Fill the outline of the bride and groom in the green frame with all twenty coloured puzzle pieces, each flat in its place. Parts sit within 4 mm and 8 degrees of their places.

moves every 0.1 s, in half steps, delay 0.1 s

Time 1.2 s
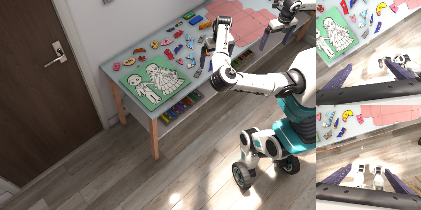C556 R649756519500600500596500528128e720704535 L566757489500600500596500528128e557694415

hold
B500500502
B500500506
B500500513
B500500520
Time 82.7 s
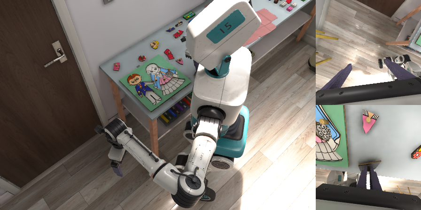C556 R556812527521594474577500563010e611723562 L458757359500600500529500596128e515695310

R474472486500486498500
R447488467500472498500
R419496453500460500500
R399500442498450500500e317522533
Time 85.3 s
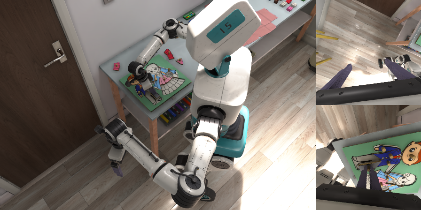C556 R486812485532594512466500594010e512734534 L458757359500600500529500596128e515695310

R500510500500500500500
R500510502
R500508502
R500506502
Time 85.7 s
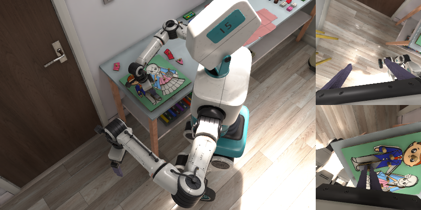C556 R486815485532594512466500594010e512736534 L458757359500600500529500596128e515695310

R500504500
hold
hold
R500502500500500500517
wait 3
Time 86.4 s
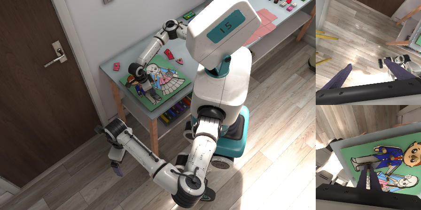C556 R486815485532594512466500594014e512736534 L458757359500600500529500596128e515695310

hold
hold
R500496500
R500490500
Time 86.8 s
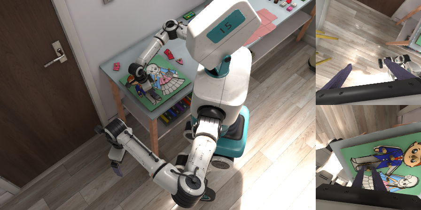C556 R486815485532594512466500594027e512736534 L458757359500600500529500596128e515695310

R500480500
R502468500
R508470508500504502500
R520482520500510502500
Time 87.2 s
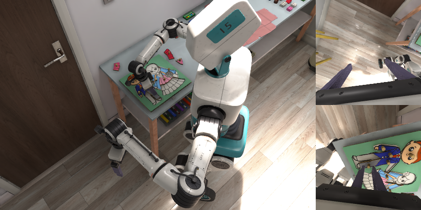C556 R487809486532594511467500594027e513733536 L458757359500600500529500596128e515695310

R539492541498522504500
R561498563498536506500
R579500581498544508500
R587502587500548508500
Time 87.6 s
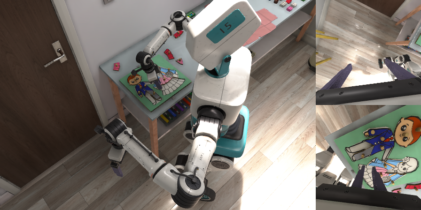C556 R499808499529596503490500600027e529732553 L458757359500600500529500596128e515695310

R588502590500550508500
R590502592500550508500
R590500594502550508500
R590500594504552508500
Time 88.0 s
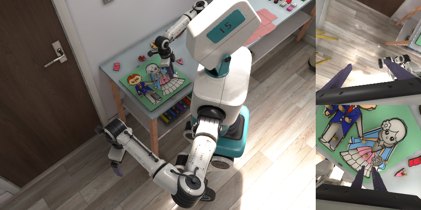C556 R519809519521598493528501596027e563730568 L458757359500600500529500596128e515695310

R590500594506552508500
R590502592506550506500
R588502592506550506500
R590502594506550506500e653482449
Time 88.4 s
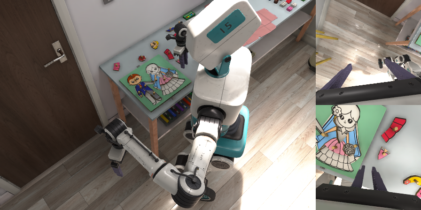C556 R538809538511599491562501578027e601725566 L458757359500600500529500596128e515695310

R590500594508550506500e635488436
R590500592510550506500e617486428
R588502592510550504500e597484430
R590502594510550502500e577490433
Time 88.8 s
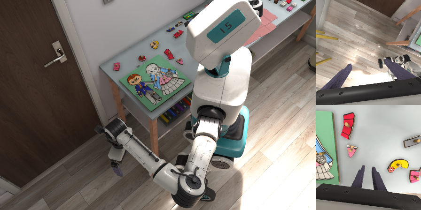C556 R556809556504600493585501553027e623723554 L458757359500600500529500596128e515695310

R585500587510548502500e559494441
R575500577508542502500e541498455
R557502557506532500500
R533508535504518500500
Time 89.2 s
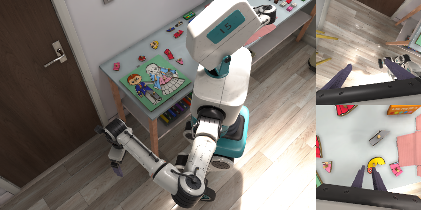C556 R574809575500600499598501520027e637721540 L458757359500600500529500596128e515695310

R514512516504508500500
R504510504
R500506500
hold
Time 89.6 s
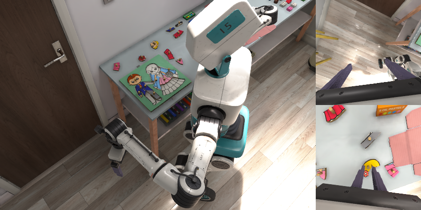C556 R576811577500600500599500516027e638721540 L458757359500600500529500596128e515695310

hold
hold
R500504500
R500512500
R500522500
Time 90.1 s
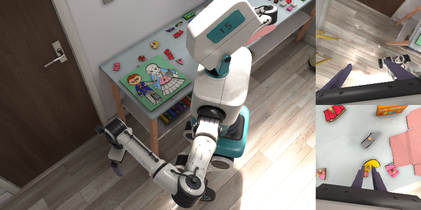C556 R576812577500600500599500517027e637721540 L458757359500600500529500596128e515695310

R500528500
R500524500
R500514500500500500473
R500506500
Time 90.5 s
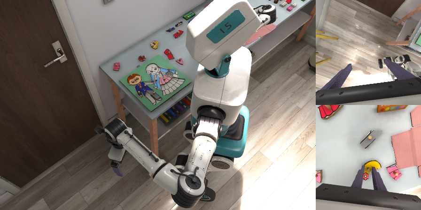C556 R576817577500600500599500516027e636721542 L458757359500600500529500596128e515695310

hold
hold
hold
R500492500
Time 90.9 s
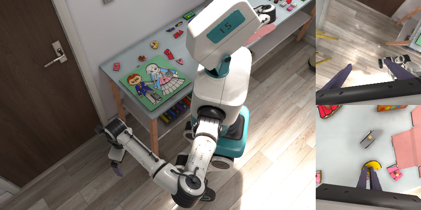C556 R576818577500600500599500516010e636721542 L458757359500600500529500596128e515695310

R500482500e502504496
R500464500e510502488
R498450498
R490456496
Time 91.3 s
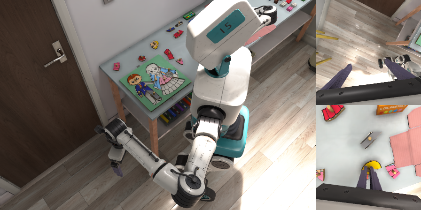C556 R576810577500600500599500517010e638721540 L458757359500600500529500596128e515695310

R476470492
R448486479498502500500
R421496469498504498500e461512547
R399500460500504500500
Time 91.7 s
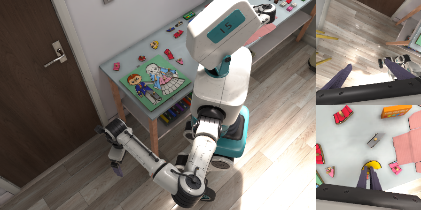C556 R565806573500600500599500515010e633722546 L459757359500600500529500596128e515695310

R387500456500506500500
R383500454500506500500
R383500454500506502500
R385500454500506502500
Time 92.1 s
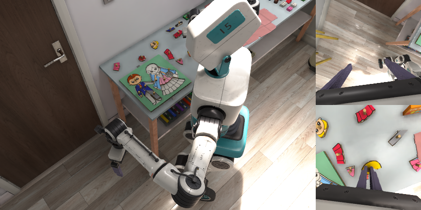C556 R540806563501600500599499511010e613724561 L458757359500600500529500596128e515695310

R383500454
R383500454500504502500
R383500452500506502500
R383500454500506502500e372506516
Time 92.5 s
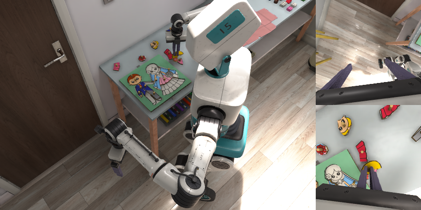C556 R514806553500600500600500507010e587727569 L458757359500600500529500596128e515695310

R383500454500506502500e374498504
R383500454500506502500e378502492
R389500454
R405502462500502502500
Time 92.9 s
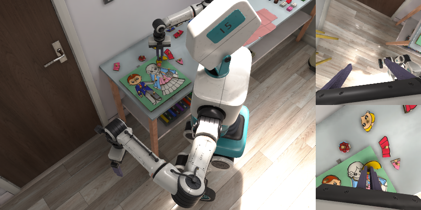C556 R489807543501600500600499503010e559728568 L458757359500600500529500596128e515694310

R426506471500504502500
R458518483
R482530494
R496528500
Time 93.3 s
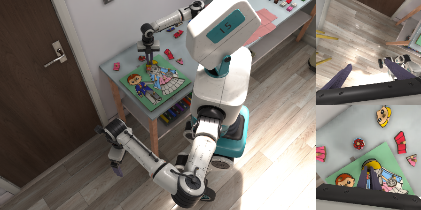C556 R479810539500600500600500501010e548730564 L458757359500600500529500596128e515695310

R500518500
hold
hold
R500500500
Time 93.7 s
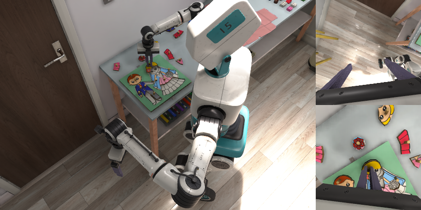C556 R478813539500600500600500501010e548731564 L458757359500600500529500596128e515695310

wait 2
R500502502500502500500
R500504502
R500506502500502500500
R500510502
R500512500
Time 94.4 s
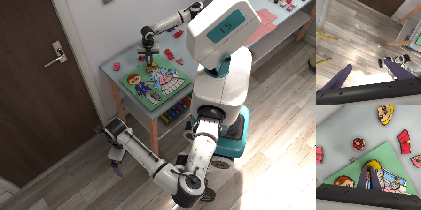C556 R478813539500600500600500500010e548731564 L458757359500600500529500596128e515695310

R500510500500498500500
R500508500
R500506500500498500500
hold
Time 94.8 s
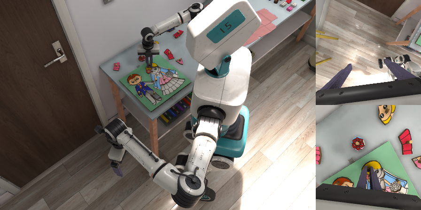C556 R478816539500600500600500501010e548732564 L458757359500600500529500596128e515695310

hold
R500502500500500500517
hold
hold
hold
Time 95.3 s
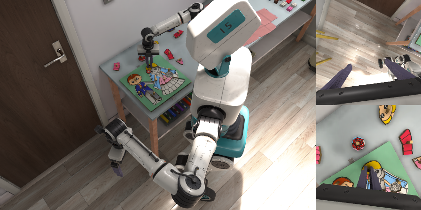C556 R478816539500600500600500501027e548732564 L458757359500600500529500596128e515695310

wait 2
R500498500
R500492500
R500480500
R500468500
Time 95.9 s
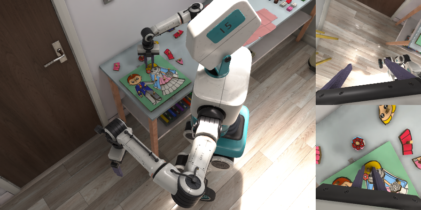C556 R478815539500600500600500501027e548732564 L458757359500600500529500596128e515695310

R508468506500504500500
R522480514500512500500
R543492531500526498500
R569498551500542498500
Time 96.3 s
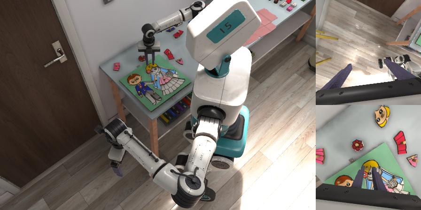C556 R482809541500600500600500494027e554730566 L458757359500600500529500596128e515695310

R587500565500552500500
R597500572500558500500
R603500574500560500500
R603502574500562500500
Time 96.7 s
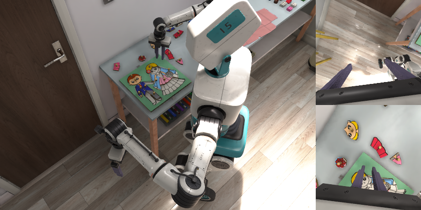C556 R501809556500600500590500456027e577728570 L458757359500600500529500596128e515695310

R601500574500562498500
R601500574500560498500
R601500576500560500500
R603500576500560500500e586490475
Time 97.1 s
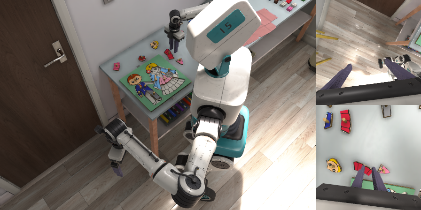C556 R520809570500600500564500424027e594726568 L458757359500600500529500596128e515695310

R603500574500560498500e578494473
R601500574500560498500e567496471
R601500574500562500500e557494471
R601502574500562500500e553498471
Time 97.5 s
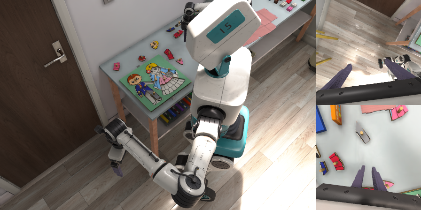C556 R546809588500600500518500402027e615724560 L458757359500600500529500596128e515695310

R595500570500556498500
R583500561502548498500
R563502547502536498500
R536506527502522500500
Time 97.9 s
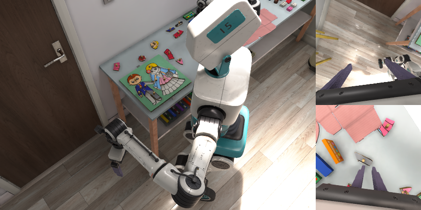C556 R565809602500600500477500403027e621723556 L458757359500600500529500596128e515695310

R516510512500510500500
R506510504
R500508502
hold
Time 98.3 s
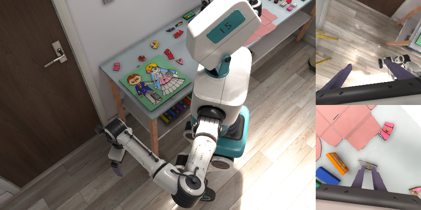C556 R569811605500600499470499404027e621723556 L458757359500600500529500596128e515695310

hold
hold
R498504498
R498510498
R500520500
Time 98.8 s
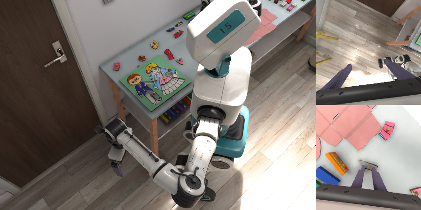C556 R568812605500600500471500404027e621723556 L458757359500600500529500596128e515695310

R500528500
R500524500
R500514502502500500473
R500506500
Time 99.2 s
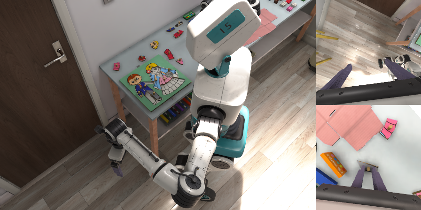C556 R568817605500600500471500404027e620723557 L458757359500600500529500596128e515695310

hold
hold
hold
hold
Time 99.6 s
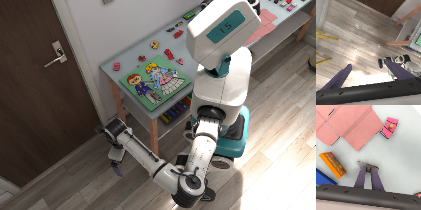C556 R568818605500600500471500404010e620723557 L458757359500600500529500596128e515695310

hold
R500494500
R500484500
R500466500
R500452498e512502492
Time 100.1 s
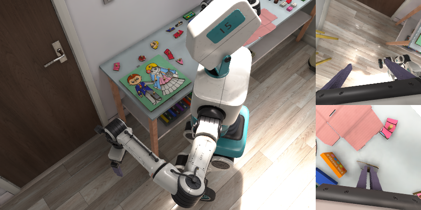C556 R568815605500600501471501404010e621723556 L458757359500600500529500596128e515695310

R496454494498498500500
R488468484498496500500
R471484459500490500500
R455496435500482500500
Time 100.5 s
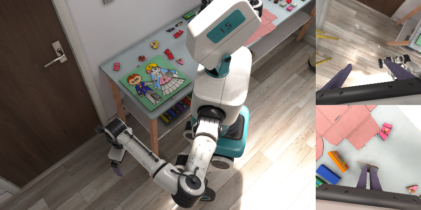C556 R567807603500600500472500404010e622723555 L458757359500600500529500596128e515695310

R441500417500478500500e498504502
R432500405498474500500
R428500401498472500500
R430502399498474500500
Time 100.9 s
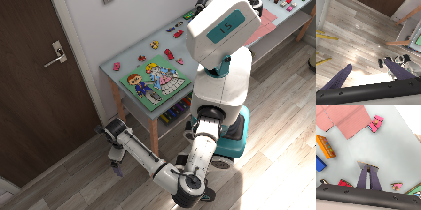C556 R555806586500600501488501401010e622723555 L458757359500600500529500596128e515695310

R430502399498474500500
R430500401498472500500
R430500401500472500500
R430500401500474502500
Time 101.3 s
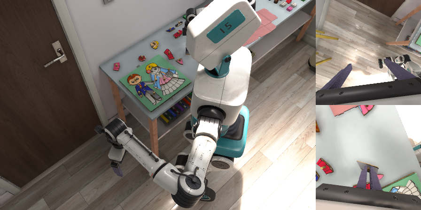C556 R538806562501600501511501401010e609723563 L458757359500600500529500596128e515695310

R430500401498474502500
R430500399498472500500
R428500399498472500500
R430500401498474500500e376514514
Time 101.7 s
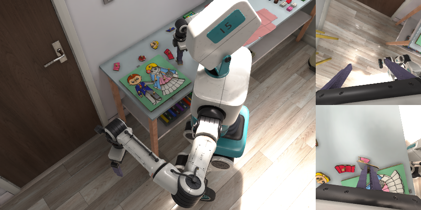C556 R522806539500600501532500405010e586728569 L458757359500600500529500596128e515695310

R430500401498474500500e370510502
R430500401500474502500e368510490
R430502399500472502500e372512480
R428500401498472502500e375510466
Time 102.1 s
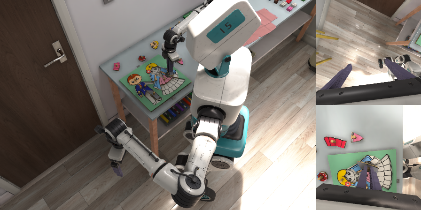C556 R507807518501600501550500413010e557730567 L458757359500600500529500596128e515695310

R430498401498474500500
R430500401500474500500
R430500401500472502500
R434500405498474502500
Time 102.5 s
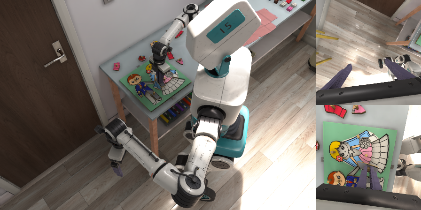C556 R493807499501600501564500423010e537732558 L458757359500600500529500596128e515695310

R445502421498478502500
R459508441498484502500
R475520466498490502500
R490530486
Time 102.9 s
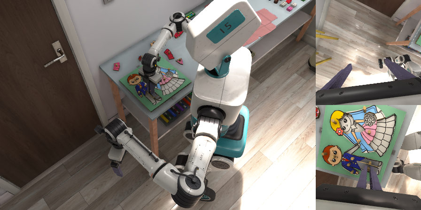C556 R480808480500600500577500436010e519734544 L458757359500600500529500596128e515695310

R498526498
R500516500
R500508500
hold
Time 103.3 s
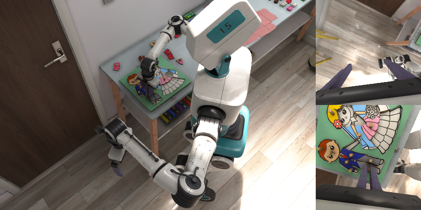C556 R480813480500600500577500437010e519736543 L458757359500600500529500596128e515695310

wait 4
R500502500
R500506500
R500510500
R498510500
